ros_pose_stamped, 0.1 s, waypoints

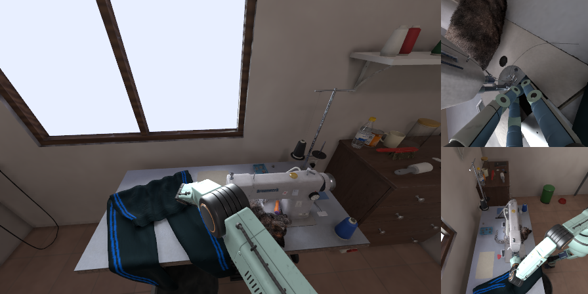R 514 132 3, -3 -75 -66, -11 66 -74, 22, tips 0 12 144, 15 13 156, -21 12 157. Base. Camera 61 204 754, 80 -6 -59, -8 -100 0
pose: {position: {x: 0.5140, y: 0.1320, z: 0.0030}, orientation: {x: 0.044, y: -0.911, z: 0.409, w: 0.038}}
gripper: {position: 0.0215}
thumb: {thumb_x: 0.0000, thumb_y: 0.0123, thumb_z: 0.1444}
index: {index_x: 0.0150, index_y: 0.0127, index_z: 0.1563}
middle: {middle_x: -0.0211, middle_y: 0.0123, middle_z: 0.1571}
base: {forward: 0.0000, left: 0.0000, turn_left: 0.000}

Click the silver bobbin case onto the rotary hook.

pose: {position: {x: 0.5144, y: 0.1314, z: 0.0027}, orientation: {x: 0.049, y: -0.910, z: 0.410, w: 0.037}}
gripper: {position: 0.0070}
thumb: {thumb_x: 0.0000, thumb_y: 0.0070, thumb_z: 0.1472}
index: {index_x: 0.0131, index_y: 0.0118, index_z: 0.1563}
middle: {middle_x: -0.0196, middle_y: 0.0120, middle_z: 0.1570}
base: {forward: -0.0001, left: -0.0003, turn_left: 0.000}
